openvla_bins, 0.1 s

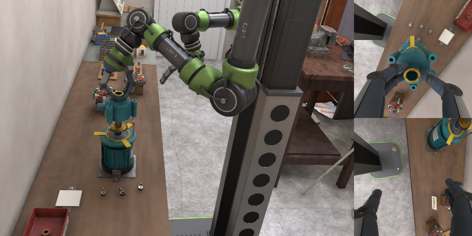R 16 -124 1332, -35 87 34, -93 -27 -26, 126, tips 0 -75 146, 12 74 147, -12 74 147. L -187 -74 1114, -9 86 51, -88 17 -45, 21, tips 0 20 144, 12 -18 146, -12 -19 147. Base. Camera 1607, 9 -86 -51

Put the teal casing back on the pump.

128 128 128 128 128 128 255 128 128 128 128 128 128 128 128 128 128 129 130 128 128 128 13 128 128 128 128 128 128 128 128 128 128 128 128
